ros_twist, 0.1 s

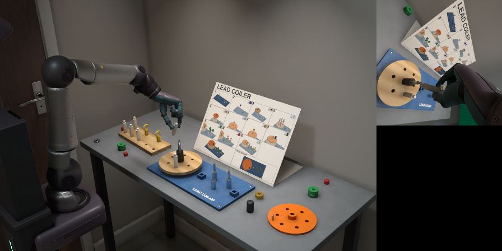R 498 -56 999, -18 -46 -87, 96 -28 -5, 4, tips 15 33 124, 16 60 125, 7 45 65, -10 42 58, -22 41 52. Base. Camera -463 -1225 1733, 59 68 -44, 74 -68 -5

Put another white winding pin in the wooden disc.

twist: {linear: {x: 0.025, y: 0.094, z: -0.105}, angular: {x: -0.64, y: 0.16, z: 0.30}}
gripper: {position: 0.000}
thumb: {thumb_x: 0.000, thumb_y: 0.000, thumb_z: 0.000}
index: {index_x: 0.000, index_y: 0.000, index_z: 0.000}
middle: {middle_x: 0.000, middle_y: 0.000, middle_z: 0.000}
ring: {ring_x: -0.009, ring_y: -0.004, ring_z: 0.011}
little: {little_x: 0.000, little_y: 0.000, little_z: 0.000}
cmd_vel: {linear: {x: 0.000, y: 0.000}, angular: {z: 0.00}}
